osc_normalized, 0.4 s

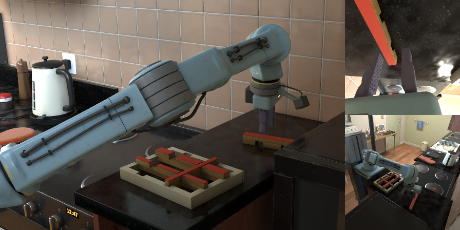R 721 -191 1055, 8 7 -99, -97 -21 -10, 32. Camera -260 -825 1471, 69 65 -31, 68 -74 -4

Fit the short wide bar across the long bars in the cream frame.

[0.104, -0.005, -0.082, 0.024, 0.007, -0.042, 0.11]
